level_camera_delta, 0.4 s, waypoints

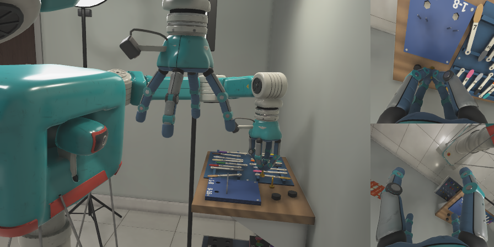R 1 98 484, 0 100 0, 29 0 96, 126, tips 0 -73 123, 72 0 123, 0 72 123, -72 0 123. L 216 282 807, 1 100 0, -81 1 59, 0, tips 0 4 123, 6 0 123, 0 -8 123, -6 0 123. Base. Camera 355, 1 21 98, 100 -3 0

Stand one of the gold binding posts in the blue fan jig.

R500500500500500500500 L420500520500529500500t500489493i485500490m500518489r516500490 B501500500
